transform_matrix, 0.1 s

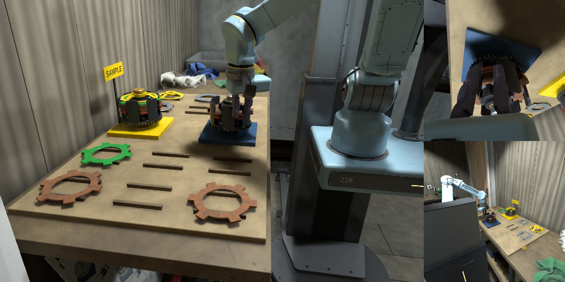R 196 -342 101, -6 -4 -100, 51 -86 0, 23. Base. Camera 919 -283 343, -90 -15 -41, -17 99 0
matrix: 0.857 0.512 -0.062 0.196 0.510 -0.859 -0.040 -0.342 -0.074 0.003 -0.997 0.101; gripper: 0.023
base: 0.000 0.000 0.000

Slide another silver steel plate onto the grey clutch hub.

matrix: 0.857 0.511 -0.063 0.196 0.510 -0.859 -0.041 -0.342 -0.075 0.003 -0.997 0.120
